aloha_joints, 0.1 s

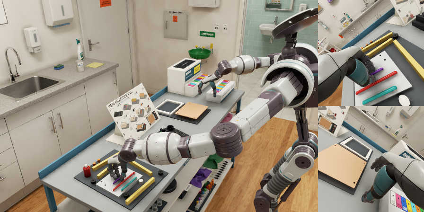R joints 67 64 -63 123 -138 71 -121, 632 -272 131, 0 0 -100, 100 -1 0, 100, tips 22 -2 153, 30 119 155, 6 119 154. L joints 62 73 -59 64 98 -41 -24, 693 756 43, 0 1 -100, -100 7 1, 16, tips 21 -40 153, 34 -76 155, 9 -76 154. Torso joints 530. Base. Camera -118 1633 1023, 48 -76 -44, -85 -52 -3
[1.079, 1.276, -1.022, 1.112, 1.714, -0.709, -0.421, 0.14, 0.021, -0.040, 0.153, 0.034, -0.076, 0.155, 0.009, -0.076, 0.154, 1.175, 1.125, -1.099, 2.142, -2.415, 1.245, -2.104, 0.84, 0.022, -0.002, 0.153, 0.030, 0.119, 0.155, 0.006, 0.119, 0.154, 0.530, 0.000, 0.000, 0.000]

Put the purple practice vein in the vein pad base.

[1.078, 1.276, -1.022, 1.112, 1.714, -0.708, -0.422, 0.12, 0.021, -0.042, 0.153, 0.034, -0.074, 0.155, 0.009, -0.075, 0.154, 1.175, 1.125, -1.099, 2.141, -2.415, 1.245, -2.104, 0.84, 0.022, -0.002, 0.153, 0.030, 0.119, 0.155, 0.006, 0.118, 0.154, 0.531, 0.000, 0.000, 0.000]
